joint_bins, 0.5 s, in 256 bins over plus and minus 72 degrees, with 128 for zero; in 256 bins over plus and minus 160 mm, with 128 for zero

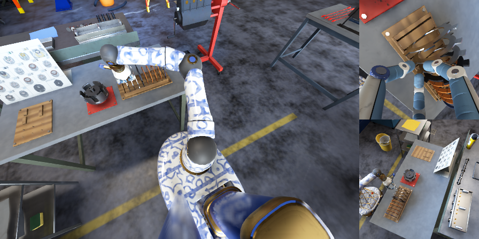R joints 27 72 94 91 83 -84 -53, 644 156 162, 46 -2 -89, 41 -88 24, 17, tips 0 -17 147, 14 8 147, -14 8 147. Torso joints 534. Base. Camera -3 122 689, 42 -21 -88, -45 -89 0

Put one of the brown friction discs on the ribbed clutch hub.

139 130 132 95 144 119 122 31 128 128 128 128 128 128 128 128 128 128 128 128 128
